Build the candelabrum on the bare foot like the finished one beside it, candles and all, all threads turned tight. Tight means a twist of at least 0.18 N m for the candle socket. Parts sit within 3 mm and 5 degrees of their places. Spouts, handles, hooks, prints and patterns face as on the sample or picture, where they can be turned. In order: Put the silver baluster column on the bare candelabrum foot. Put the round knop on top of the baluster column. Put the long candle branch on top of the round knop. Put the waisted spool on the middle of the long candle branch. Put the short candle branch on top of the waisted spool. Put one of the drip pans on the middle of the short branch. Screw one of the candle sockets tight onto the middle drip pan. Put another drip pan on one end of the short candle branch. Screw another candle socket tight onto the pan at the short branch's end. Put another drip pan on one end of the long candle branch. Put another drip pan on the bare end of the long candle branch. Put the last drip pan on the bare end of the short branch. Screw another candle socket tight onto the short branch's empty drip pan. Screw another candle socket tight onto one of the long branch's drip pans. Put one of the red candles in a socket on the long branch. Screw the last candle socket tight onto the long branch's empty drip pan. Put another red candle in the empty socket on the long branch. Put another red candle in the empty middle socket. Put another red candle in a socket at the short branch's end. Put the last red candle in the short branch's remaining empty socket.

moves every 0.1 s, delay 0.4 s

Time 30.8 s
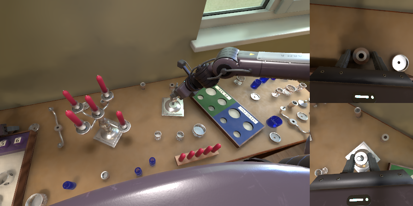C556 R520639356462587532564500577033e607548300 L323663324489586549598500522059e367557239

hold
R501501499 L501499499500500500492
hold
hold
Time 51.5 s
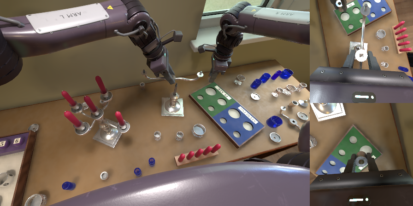C556 R566632375500600500517500598028e593537310 L515606352549587497495500400033e428533297

hold
L509505502501501499500
L517511505
L516515504
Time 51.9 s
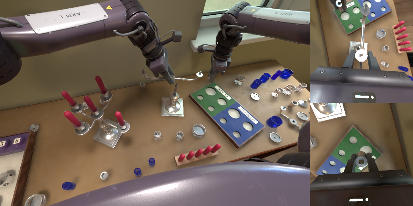C556 R565632375500600500517500598028e593537310 L514607352549587497495500400033e428533297

L511515503
L504516501
L500516499
L498520498
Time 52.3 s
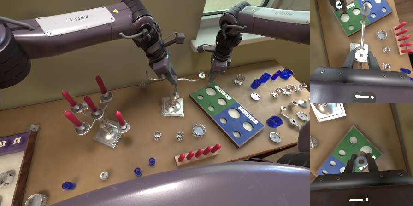C556 R565631375500600500517500598028e593537310 L519610354550586497494500400033e434536298

L499525498
L499530498
L499530498
L498524498
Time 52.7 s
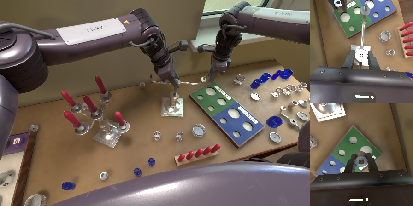C556 R565631375500600500517500598028e593537310 L521618355550586497494500400033e436541299

L498514498
L499506498
hold
hold
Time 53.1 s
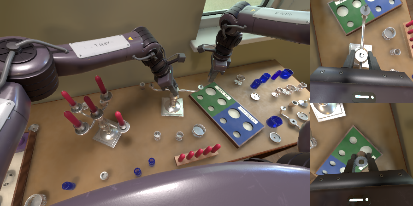C556 R565632375500600500517500598028e593537310 L521631354550587497494500400033e438548300

hold
L499501498500500500513
hold
hold
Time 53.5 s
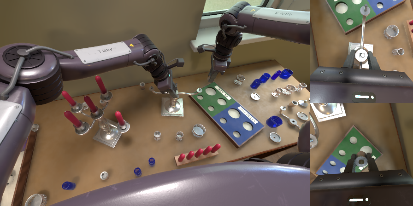C556 R565631375500600500517500598028e593537310 L521634355550586498494501400033e438549300

hold
hold
L499499498
L495492498
L489481499
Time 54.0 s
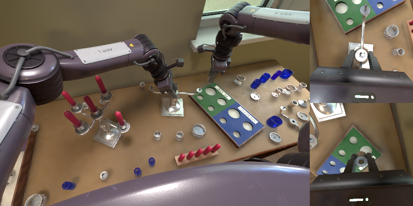C556 R565632375500600500517500598028e593537310 L521634355550586497494500400046e438549300

L481471501500498501517
L474464504500495502500
R494495496 L466459507500491503500
R485489491 L459457510499488504500
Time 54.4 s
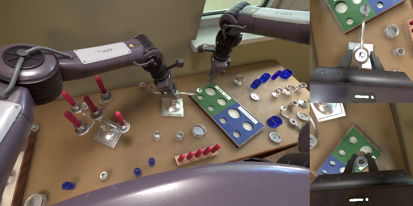C556 R565632375500600500517500598028e593537310 L520632354550586497494501400046e436547300

R472481485 L453458510499485504500
R461473480 L449462509499484504500
R453468477 L445468507499484505500
R451467475e484477504 L442472506499485505500
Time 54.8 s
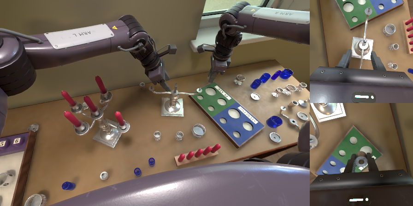C556 R564630374500600500517500598028e593536309 L507616358547588503504501400063e425536297

R450469475500499500500e479471504 L440478504498485505500
R450472475e476474505 L437484501498484505500
R456479477e475477505 L436490499498484505500
R465488482e477484505 L435495496497484504500
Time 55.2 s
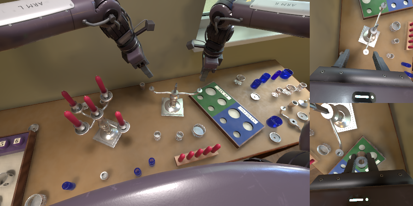C556 R546619366500600500517500598028e590529310 L485600362539591512528500404063e412527291

R478495488e485493504 L436500494497484504500
R491498494 L437506492497484504500
L438510490497485504500
L439514488497485504500
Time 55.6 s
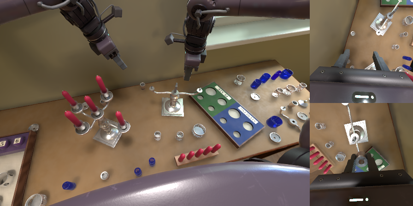C556 R526608357501600501516499599028e582519312 L458595364529594518550500414063e401523283

L440517486496484504500
L441521484496484504500
L442524484496484503500
L444526482496484503500
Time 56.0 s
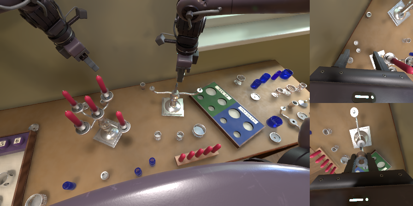C556 R522608355500600500517500599028e581518312 L430598361520596519569500428063e390525275

L447528480496485503500
L449530479496485502500
L450532478496484502500
L452534477496484502500
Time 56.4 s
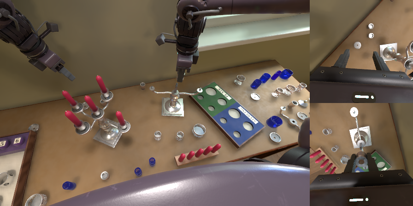C556 R523608355500600500517500599028e581519312 L403608354511598517585500448063e383530269

L454536475495484502500
L456537474495484502500
L459538473495485501500
L462539472496485501500
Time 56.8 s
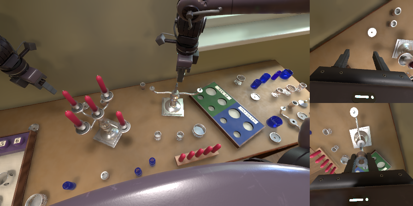C556 R523608355500600500516500599028e581519312 L380622346504599512595500469063e377537264

L466536473496486501500
L474530477497488500500
L484520485498492500500
L494508492
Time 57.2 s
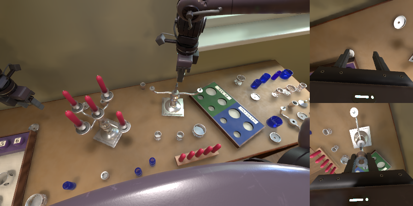C556 R523608355500600500516500599028e581519312 L361639335501600505600500493063e375545262

hold
hold
hold
hold
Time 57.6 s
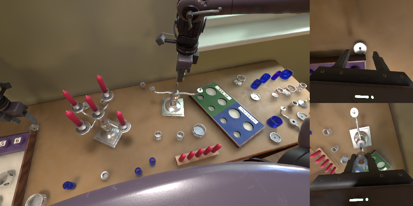C556 R523608355500600500516500599028e581519312 L351651326500600500600500508063e376550262

hold
R501500500 L503498500
R502500500
hold
L502499499
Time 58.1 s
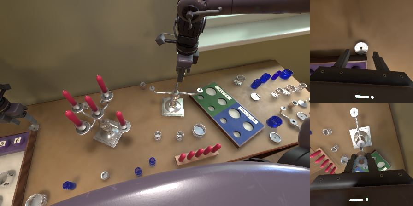C556 R523608355500600500516500599028e581519312 L351651326500600500600500508063e375550262

hold
hold
R497506499
R494516499
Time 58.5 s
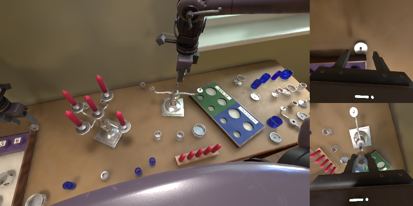C556 R523608355500600500516500599028e581519312 L351651327500600500600500508063e375550262

R495520499
R498519499
R500518499500500501500
R502518498
R502523499
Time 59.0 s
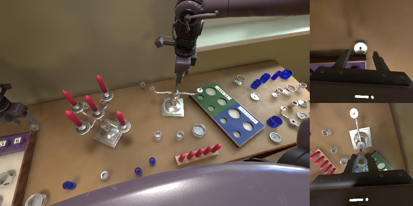C556 R521612355500600500516500599028e579521314 L351651327500600500600500508063e375550262

R502528499
R501526499
R501517499
R501508499
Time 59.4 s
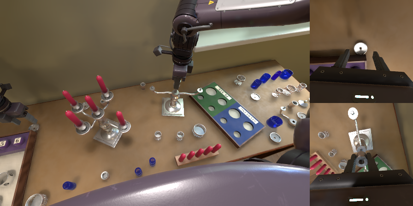C556 R521621355500600500517500599028e579525316 L351651327500600500600500508063e375550262

hold
hold
hold
R501500499500500500514
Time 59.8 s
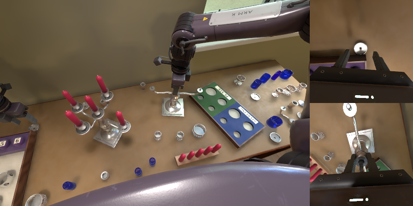C556 R521631355500600500516500599028e578529317 L351651327500600500600500508063e375550262

hold
hold
hold
hold
hold
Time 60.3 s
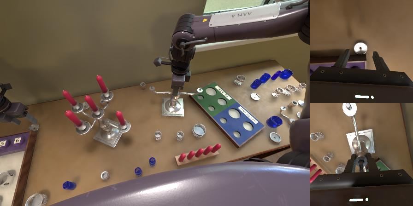C556 R521631355500600500517500599028e578529318 L351651327500600500600500508063e375550262

R501494499
R501482499
R508473502500505500508
R525473508500517501500e516491490
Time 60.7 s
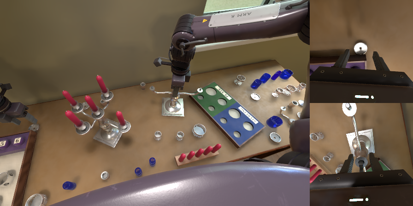C556 R521631355500600500516500599042e578530318 L351651327500600500600500508063e375550262

R542478514500528502500e527496485
R555485516501535503500e533503482
R562491515502539503500
R564496511502540502500
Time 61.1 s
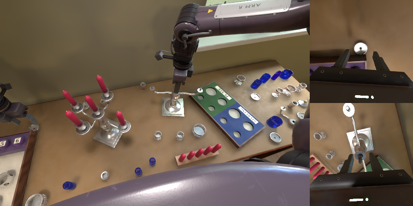C556 R525622357499600500528500596045e583526314 L351651327500600500600500508063e376550262

R564500507502540501500
R564503505503540501500
R564505502503540501500
R565508499503540500500e522513476
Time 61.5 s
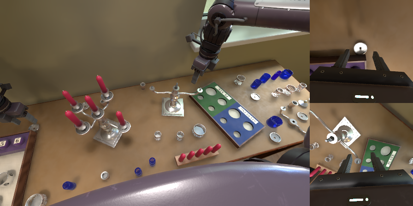C556 R550617363496600504575501566050e599529304 L351650327500600500600500508063e375550262

R565511496503540500500
R563513494503539499500
R563514491503539499500
R562515489503540498500
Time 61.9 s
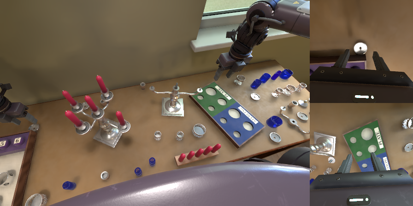C556 R579620364499600510600500509050e611536292 L351651327500600500600500508063e375550262

R561517486503540498500
R561518483502540497500
R560519481502540497500
R558519479502539497500
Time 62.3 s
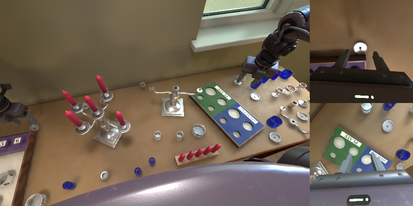C556 R607626361507599513587501450050e618544281 L351651327500600500600500508063e375550262

R557520476501540497500
R555521473501540496500
R553521470501539496500
R551521466500539497500
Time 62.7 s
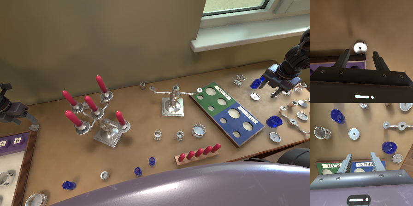C556 R633635353517598508542500409050e621548276 L351651327500600500600500508063e375550263

R546519466500537497500e494505515
R536515471500530497500e494507515 Le503498504
R523510478499521498500
R510504489500510499500
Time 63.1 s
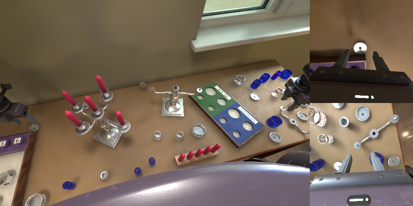C556 R657645339523597496482500402050e620550277 L351651327500600500600500508063e375550263

hold
hold
hold
hold
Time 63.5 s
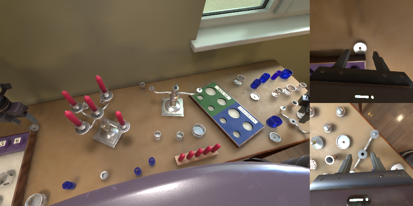C556 R668650330522597488451500413050e618552281 L351650327500600500600500508063e375549263

hold
R498499498
hold
hold
hold
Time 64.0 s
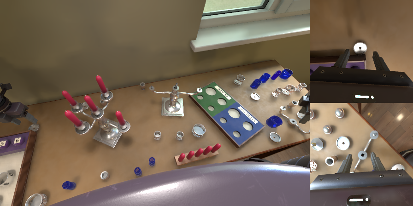C556 R668650330523597488451500413050e618551281 L351650327500600500600500508063e375549263

R499508498
R499518498499500500500
R499522498
R499522499500501500500
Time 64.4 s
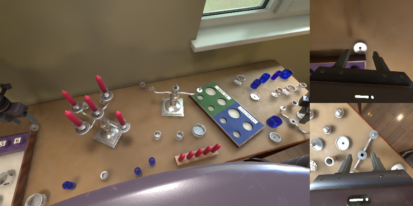C556 R668650330523597488451500413050e619551281 L351650327500600500600500508063e375549263

R499517498
R499512498
R499505498
hold
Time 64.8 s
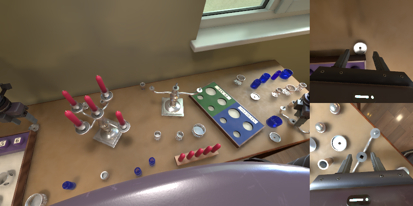C556 R668659330523596486451499413050e616555286 L351650327500600500600500508063e375549263

hold
R500499499500500500492
hold
R499499499
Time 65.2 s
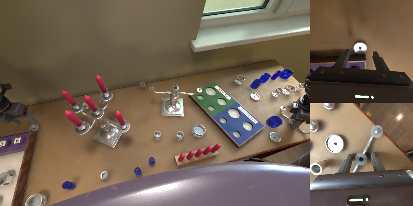C556 R668663330523596487451499413050e615556287 L351650327500600500600500508063e375549263

hold
hold
R499498499501500500492
hold
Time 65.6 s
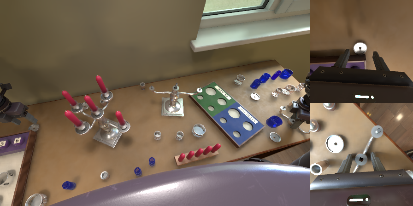C556 R668663330522596486451499413050e615556287 L351650327500600500600500508063e375549263

R500499499500500500492
hold
hold
hold
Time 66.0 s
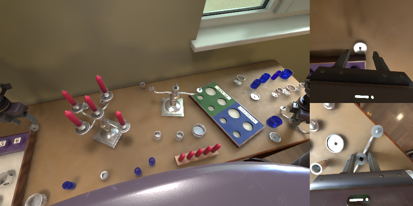C556 R668663330522597487451500413034e615556287 L351650327500600500600500508063e375549263

R499499498500500500492
hold
hold
R500486499
R497473501500498500500
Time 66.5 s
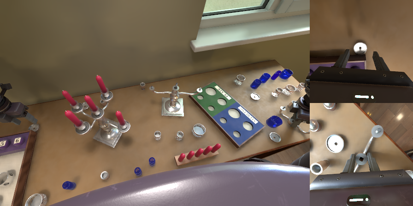C556 R668663330522597487451500413032e615556287 L351650327500600500600500508063e375549263

R484466512500489500500
R469466523500480500500
R458467529500474500500
R453468530500471500500
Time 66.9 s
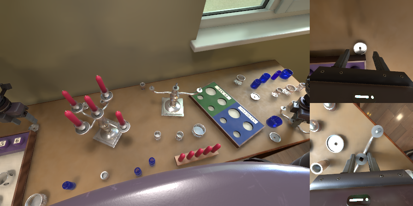C556 R668659330523597487451500413032e617554284 L351650327500600500600500508063e375549263

R450471528500471500500
R448473525500471500500
R446475523500471500500
R443476521500471500500
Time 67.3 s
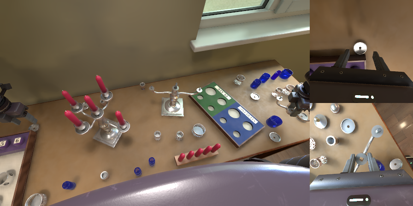C556 R654645341525597495481500402032e620550277 L351650327500600500600500508063e375549263

R441478518500471500500
R440479516500470501500
R440480513500470501500
R439482511500471501500
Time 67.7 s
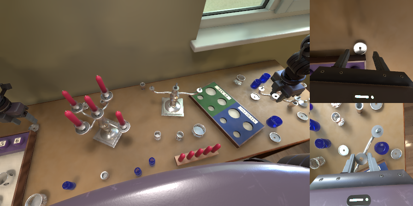C556 R631634352526596506526499403032e620549277 L351650327500600500600500508063e375549263

R438483509500471500500
R437483507500471500500
R437484503500471501500e488489520
R436485501500471501500
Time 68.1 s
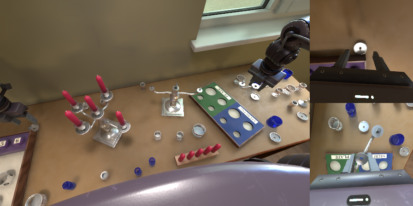C556 R605625360520596517566500425032e618547281 L351650327500600500600500508063e375549263

R436485498500471500500
R436486495500471500500e482489524
R437486492500471501500e480481522
R438486489500471501500e478477521
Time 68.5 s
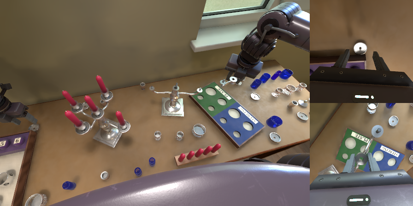C556 R577619363510597524592500461032e614543290 L351651327500600500600500508063e375549263

R439486485500471501500e476481521
R442486482500472501500e476480518
R453488482500476500500e480482514
R466491484500482500500e483488511
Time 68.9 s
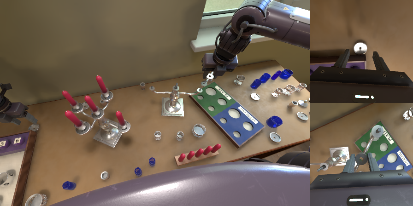C556 R549613361499597526600500505032e606536299 L351651327500600500600500508063e375549262

R482495490500491501500
R496498497500497501500
hold
hold
